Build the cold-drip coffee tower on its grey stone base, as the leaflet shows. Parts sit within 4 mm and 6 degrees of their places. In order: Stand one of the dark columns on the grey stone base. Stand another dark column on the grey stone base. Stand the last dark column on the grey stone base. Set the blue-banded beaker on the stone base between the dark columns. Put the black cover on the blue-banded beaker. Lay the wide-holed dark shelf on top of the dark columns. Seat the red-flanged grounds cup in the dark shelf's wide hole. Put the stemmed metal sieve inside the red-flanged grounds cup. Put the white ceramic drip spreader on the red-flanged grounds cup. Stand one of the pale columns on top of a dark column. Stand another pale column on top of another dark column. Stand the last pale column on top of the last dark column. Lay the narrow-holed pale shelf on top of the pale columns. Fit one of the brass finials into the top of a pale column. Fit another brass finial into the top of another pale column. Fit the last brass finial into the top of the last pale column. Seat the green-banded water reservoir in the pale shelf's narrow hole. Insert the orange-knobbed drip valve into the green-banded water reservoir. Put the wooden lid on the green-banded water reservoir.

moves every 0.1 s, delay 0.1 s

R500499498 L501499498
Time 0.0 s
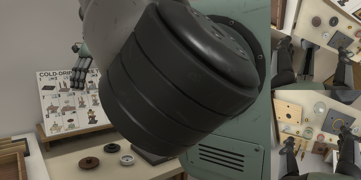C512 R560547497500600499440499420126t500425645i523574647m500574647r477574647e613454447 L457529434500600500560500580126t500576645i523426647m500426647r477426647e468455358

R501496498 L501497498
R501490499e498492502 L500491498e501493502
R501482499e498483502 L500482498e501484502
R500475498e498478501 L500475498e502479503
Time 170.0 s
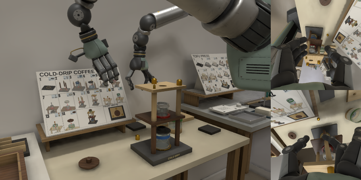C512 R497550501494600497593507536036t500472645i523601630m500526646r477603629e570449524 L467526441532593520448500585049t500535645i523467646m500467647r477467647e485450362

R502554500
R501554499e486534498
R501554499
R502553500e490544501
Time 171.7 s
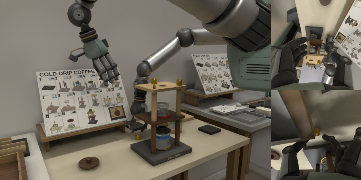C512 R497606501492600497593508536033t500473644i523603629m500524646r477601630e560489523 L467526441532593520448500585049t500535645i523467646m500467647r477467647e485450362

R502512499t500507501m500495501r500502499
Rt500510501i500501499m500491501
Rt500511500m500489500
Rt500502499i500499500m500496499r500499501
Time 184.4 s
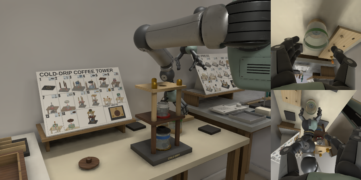C512 R562526529479593470581500441049t500466645i523601631m500533647r477602629e652463557 L551590527526594523434500575089t500553645i523447646m500446646r477446647e506492446

L500514498t500495500i500506500m500505500r500505500
L500507498t500493500i500509500m500508500r500508500
Lt500492500i500510500m500510500r500511500
Lt500493500i500511500m500511500r500511500
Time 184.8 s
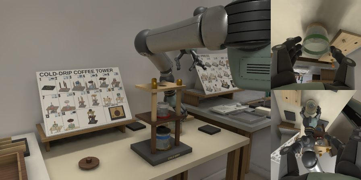C512 R562526529479593470581500441049t500466645i523601631m500533647r477602629e652463557 L551594526526594523434500575078t500548645i523454646m500452647r477452647e506495446

L501499499t500506500i500506500m500501500r500512500
Li500500501m500499500r500505500
Lt500497500i500501500m500502500r500500499
Lt500488500i500505500m500506500r500503500
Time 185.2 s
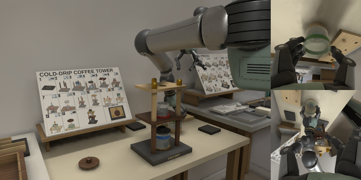C512 R562526529479593470581500441049t500466645i523601631m500533647r477602629e652463557 L551594527526594523434500575079t500552645i523460647m500454647r477461647e506495446

L500497499t500481499i500509499m500510500r500507499
L500490498t500482499i500509499r500509499
L500481498t500481498i500511498m500512499r500511498
L500476498r500511499
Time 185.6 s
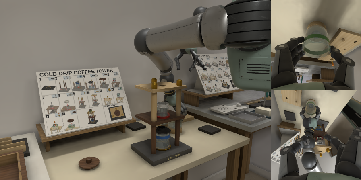C512 R561526529479593470581500441049t500466645i523601631m500533647r477602629e652463557 L551590527526594523434500575073t500547645i523461647m500456647r477462646e505492446

L498476497
L486478494
L474480490
L469471488
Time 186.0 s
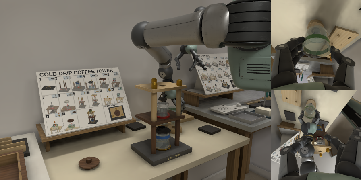C512 R562526529478593470581500441049t500466645i523601631m500533647r477602629e652463557 L546583525526594523433500575073t500547645i523462646m500457647r477462647e503488444

L473461489
L485451493e494469490
L497446497e500465494
L501443498
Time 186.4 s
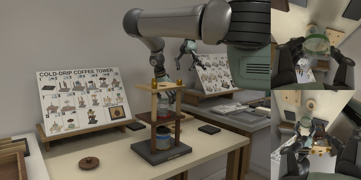C512 R561526529479593470581500441049t500466645i523601631m500533647r477602629e652463557 L537565523526594523434500575073t500547645i523462646m500457647r477462647e497478437

L500445498
L495444495
L489447491
L481450485
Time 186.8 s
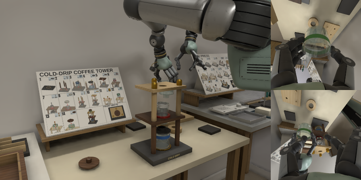C512 R562526529479593470581500441049t500466645i523601631m500533647r477602629e652464557 L536541522526594523434500575073t500547645i523462646m500457647r477462647e497464433

L475454480
L473459475
L472463470
L477465463
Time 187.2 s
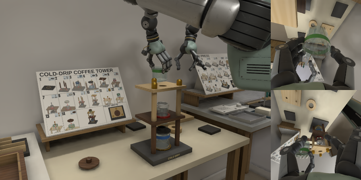C512 R561526529479593470581500441049t500466645i523601631m500533647r477602629e652464557 L523521512526594523433500575073t500547645i523462646m500457647r477462647e493451420

L486467457
L498470453e493484460
L506473451e497481456
L511475450e500481455
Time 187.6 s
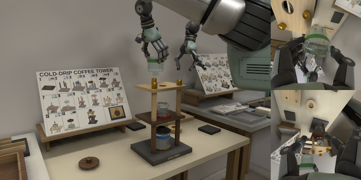C512 R561526529479593470581500441049t500466645i523601631m500533647r477602629e652464557 L519510495526594523433500575073t500547645i523462646m500457647r477462647e489446406

L512477449e500487456
L512484450
L511495453499501500500
L507517469
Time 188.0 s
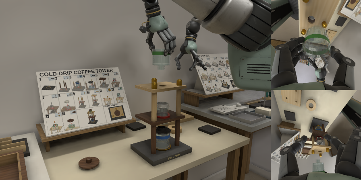C512 R562526529478593470581500441049t500466645i523601631m500533647r477602629e652463557 L524502472525594523434499575073t500547645i523462646m500457647r477462647e487442382

L503536486
L501536497
L500526499500500500500
L501512499
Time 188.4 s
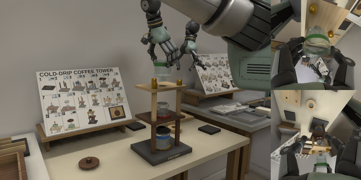C512 R561526529479593470581500441049t500466645i523601631m500533647r477602629e652463557 L524514469525594522434500575073t500547645i523462646m500457647r477462647e484448380

L502503498
hold
hold
hold
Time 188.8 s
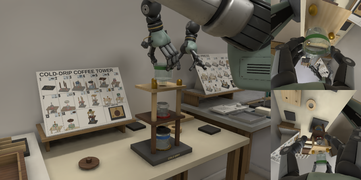C512 R562526529479593470581500441049t500466645i523601631m500533647r477602629e652463557 L524517468525594523434499575073t500547645i523462646m500457647r477462647e483450380

L499500499
L499502499
L500503498
L501502498
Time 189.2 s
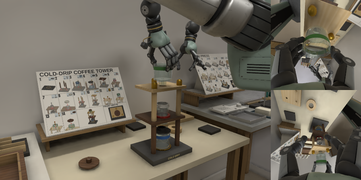C512 R561526529479593470581500441049t500466645i523601631m500533647r477602629e652463557 L524517469525594523434500575073t500547645i523462646m500457647r477462647e483450380

L501503498
L500504499e500500500
L500504499
L501503499
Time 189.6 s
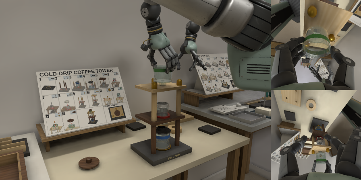C512 R562526529479593470581500441049t500466645i523601631m500533647r477602629e652464557 L524519469525594523434500575073t500547645i523462646m500457647r477462647e483450380

L501503498
L501504498
L500504498
L500504498
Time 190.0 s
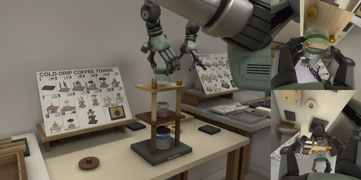C512 R561526529479593470581500441049t500466645i523601631m500533647r477602629e652464557 L524521469525594523434500575073t500547645i523462646m500457647r477462647e482451380

L500503499
L501503499
L501504498
L501504498
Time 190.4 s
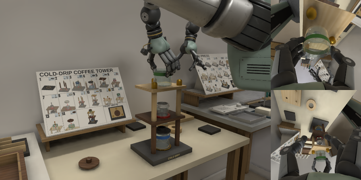C512 R561526529479593470581500441049t500466645i523601631m500533647r477602629e652464557 L524524469525594523434500575073t500547645i523462646m500457647r477462647e482453381

hold
L500499498
hold
L501499499
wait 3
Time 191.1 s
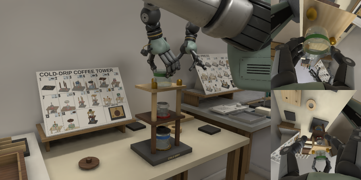C512 R561526529479593470581500441049t500466645i523601631m500533647r477602629e652464557 L524524469525594523434500575073t500548645i523462646m500457647r477462647e482453381

R501507507502499499500t500503500i500502498m500497500e498497500 Lt500489500i500505500m500506500r500505500
R502515517503499498500t500505500m500495500e496496500 Lt500499500i500501500m500501500r500501500
R503523527504499498500m500495500e495498500 L500498499t500501500i500499500m500499500r500499500
R503529533506498497500t500505500m500495500e492502502
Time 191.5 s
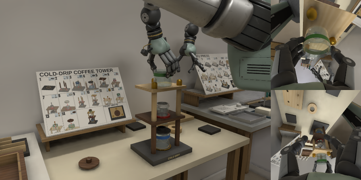C512 R562531534481594472581500442044t500468645i523600631m500530647r477602629e651463557 L524524469525594523434500575075t500549645i523461647m500456647r477461647e482453381

R503532536506498497500t500505500m500495500 Lt500501500i500499500m500499500r500499500
R504532537506498496500t500505500m500495500 L501497498i500499500m500499500r500499500
R504532537507498496500t500502499m500497499 L501490498t500504500i500495500m500495500r500495500
R504533537507498496500t500505499i500501499m500492498r500497503 L500481498t500508500i500489500m500492500r500489500
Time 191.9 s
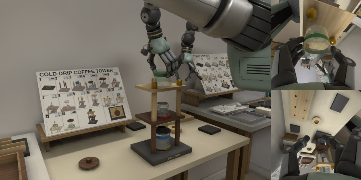C512 R564545551487597479583499445033t500473645i523600632m500524647r477602629e648465558 L524523469525594523434500575078t500550645i523460647m500455647r477460647e482452380

R504532536507498497500t500499500i500503497m500499500r500501500 L496475496t500508500i500489500m500494500r500488500
R504532536507498497500t500502500i500502498m500497500r500499501 L489476492500501500500t500504500
R503532537507498497500t500500501m500503501r500501499 L475488484500502499500t500499500
R502532537507498497500 L462503478501503499500
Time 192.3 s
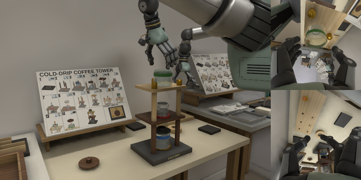C512 R567560567493599488585499448027t500475644i523599633m500520646r477601630e642468559 L520513467525594523435499576091t500557645i523449647m500448647r477448647e484449378

R502532537507498496500 L455511474501504499500t500498500e500507475
R502533536507498496500 L454511473500505499500e504499477
R503535532507498497500r500502498e481520503 L455510474500504500500t500499500e504499482
R503536526506498498500e485525503 L457511475500504500500e504498487
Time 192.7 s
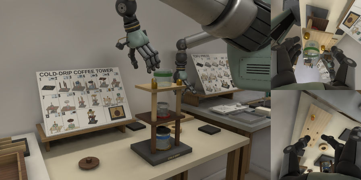C512 R568574584500600496587499451030t500475645i523598633m500523646r477601631e633471561 L500518457529593522440500580089t500555645i523448647m500448647r477448647e484451367

R503531515 L458511476500504500500e504495491
R502524505 L457510475500504500500e503497495
R500512500 L457510475500504500500e500501500
L459510476501504500500e498502504
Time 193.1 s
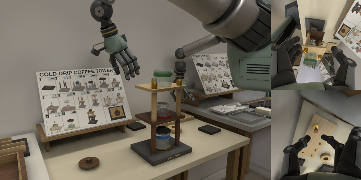C512 R569587590501600500588499452030t500475645i523598633m500523646r477601631e629480562 L481523448531593520445500583089t500555645i523448647m500448647r477448647e485450361

L467508481
L478505486500502500500
L490502493
L498500498
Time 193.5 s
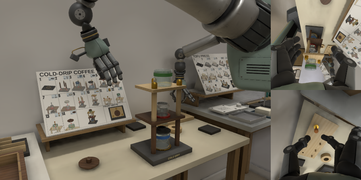C512 R569587589501600500588499452030t500475645i523598633m500523646r477601631e629480562 L468526441533592520448500585089t500555645i523448647m500448647r477448647e485451361

hold
hold
hold
hold
hold
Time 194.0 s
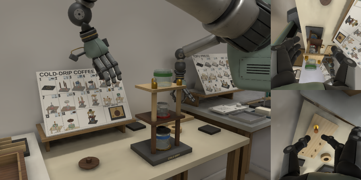C512 R569587589501600500588499452030t500475645i523598633m500523646r477601631e629480562 L468526441532593520448500585089t500555645i523448647m500448647r477448647e485451362

L502500500
hold
hold
hold
R501511499t500501500i500504496r500502498 L496512499499499502500t500496500i500504500m500503500r500503500
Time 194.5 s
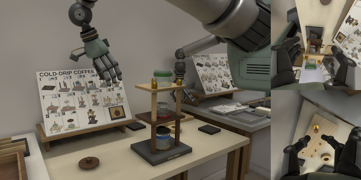C512 R569587590501600500588499452030t500475645i523598633m500523646r477601631e629480562 L468526441532593520448500585089t500555645i523448647m500448647r477448647e485451362

R501522499t500504499i500503497m500495499r500501499 L491526499497498504500t500493500i500507500m500507500r500506500
R501524499t500502500i500504496m500499500r500502498 L487539499495497506500t500490500i500510500m500510500r500509500
R500519500t500504500m500496500 L484547500495496507500t500490500i500511500m500511500r500511500
R501511499t500505500m500496500 L483551499495495508500t500492500i500511500m500511500r500511500
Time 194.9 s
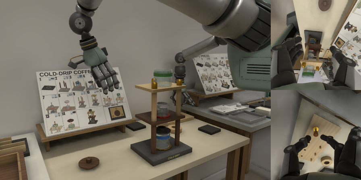C512 R569596589501600500588499452026t500477645i523598633m500521646r477600631e626485562 L463539442525595516445501584074t500548645i523456647m500456647r477455647e482456366

Rt500505500m500496500 L483552499494495508500t500494500i500511500m500511500r500512500
Rt500505500m500496500 L483551499494496508500t500494500i500512500m500512500r500512500
Rt500505500m500496500 L482551499494496508500t500492500i500505500m500506500r500511500
Rt500505500m500496500 L482551500495496509500t500490500i500505500m500505500r500505500e491529523
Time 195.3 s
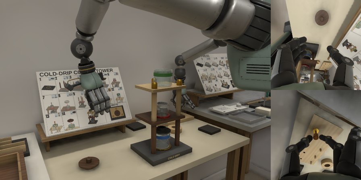C512 R569598589501600500588499452017t500482645i523598633m500516646r477600631e626485562 L456559442515598510440501580056t500541645i523468647m500468647r477467647e479463372

Rt500502500m500496500 L483551500495496509500t500489500i500504500m500504500r500504500e492534519
R500499499t500502499m500496499r500502498 L485551499495496508500t500498499e494533523
R500498499t500505497i500502498m500491496r500499500 L487549499496496506500t500499500i500501500m500501500e496531523
R501490499t500508496i500498501m500487494r500496503 L492540499498498504500t500497500i500501500m500501500e498525518
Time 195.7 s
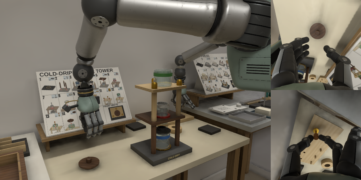C512 R569598589501600500588499452013t500484645i523598633m500515647r477600631e626485562 L448582442503600502436501576041t500531645i523473647m500473647r477473647e476476381

R501481499i500496503m500488495r500494505 L497529499t500497500m500501500r500501500
R501476499t500508497i500496503r500495503 L500515499500500501500t500494499i500503499m500503499r500503499
R501474498i500498502r500497502 Lt500498500i500501500m500501500r500500499
R501466499i500499501r500497502 Li500499500m500499500r500499500
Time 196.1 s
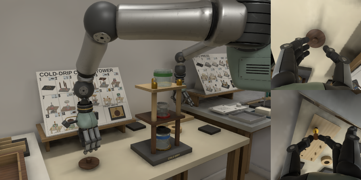C512 R569591589501600500588499452011t500485644i523591639m500514646r477592638e628482562 L446596442500600500434500575037t500529645i523474646m500474647r477475647e475484385

R501457499r500494504 Lm500499500
R501450499 L501499499i500499500
R500447497i500499501r500497502e503477497
R498447492e501476496 Lt500499500
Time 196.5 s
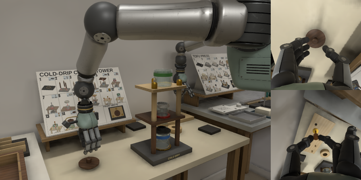C512 R569574590501600500588500452011t500485644i523589640m500514646r477587641e633475561 L446596442500600500434500575036t500528645i523474646m500474646r477474647e475484385

R496448486e500478496
R493452477e497474494
R490457469e494470492
R488465461e491471491
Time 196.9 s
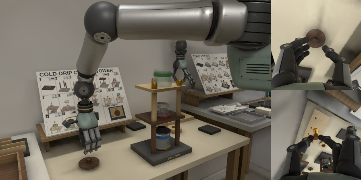C512 R567552584500600501588500452011t500485644i523589640m500514646r477586642e635465559 L446595442500600500434500575036t500528645i523474646m500474646r477474647e475484385

R486471455e489471490
R486477452e487476490
R485478451500500500500e485476489
R485479451e483476488
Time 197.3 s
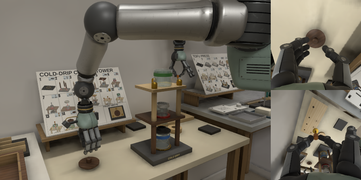C512 R561539567501600501588500452011t500485644i523589640m500514646r477586642e632453555 L446596442500600500434500575036t500528645i523474646m500474646r477474647e475484385

R485479452e481479488
R485479452e480478486
R485479452e479475482
R485479452e478479483
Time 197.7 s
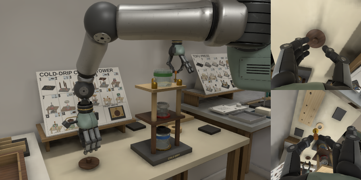C512 R553531546501600502587500452011t500485644i523589640m500514646r477586642e626442550 L446596442500600500434500575036t500528645i523474646m500474646r477474647e475484385

R485478451e477484484
R485479452e477484482
R485479452e478477475
R485479452e478477473
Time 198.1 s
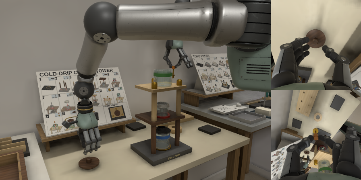C512 R544521523501600502587500451011t500485644i523589640m500514646r477586642e614431540 L446596442500600500434500575036t500528645i523474646m500474646r477474647e475484385

R486478452e477483475
R486479453e476487477
R485479453e475488475
R485479453e476489473
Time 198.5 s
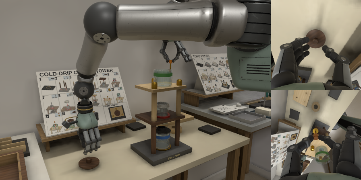C512 R537513505501600502587500451011t500485644i523589640m500514646r477586642e607425532 L446596442500600500434500575036t500528645i523474646m500474646r477474647e475484385

R486479452
R486479452
R486481453
R487494456
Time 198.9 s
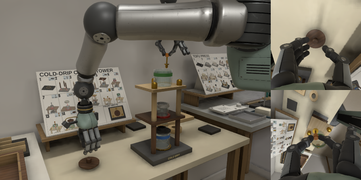C512 R529503482501600502587500451011t500485644i523589640m500514646r477586642e595419516 L446596442500600500434500575036t500528645i523474646m500474646r477474647e475484385

R489510462
R494528478
R499539493e481517504
R502536501
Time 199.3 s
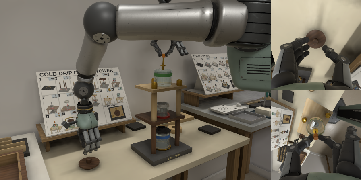C512 R524510468501600502587500451011t500485644i523589640m500514646r477586642e585424512 L446596442500600500434500575036t500528645i523474646m500474646r477474647e475484386

R502523501
R502511500
hold
hold
